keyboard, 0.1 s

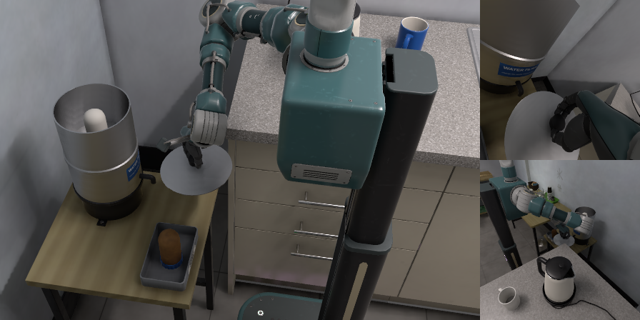R -96 1012 963, 6 100 1, -39 1 92, 25, tips 15 28 124, 24 69 125, 6 69 125, -10 41 57, -21 41 52. Base. Camera 1189, 1 72 69, 100 -2 0

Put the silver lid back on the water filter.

> a2 r24 l1 x14
